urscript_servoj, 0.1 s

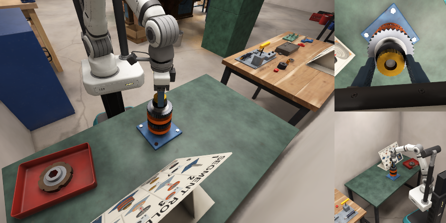R joints -18 21 99 0 60 -54, 554 160 198, 0 0 -100, -95 32 0, 54. Torso joints 441. Camera 955 -1 569, -63 30 -71, 38 92 5
servoj([-0.3148, 0.3654, 1.7211, -0.0016, 1.0539, -0.9346])
rq_move(129)
set_torso([0.441])

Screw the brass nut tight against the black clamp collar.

servoj([-0.3144, 0.3649, 1.7220, -0.0009, 1.0528, -1.4414])
